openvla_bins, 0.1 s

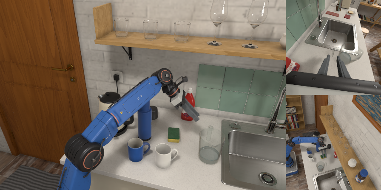R 274 111 1136, 68 71 20, -22 45 -87, 29. Camera 1751, -1 -87 -50

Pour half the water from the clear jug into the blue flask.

done
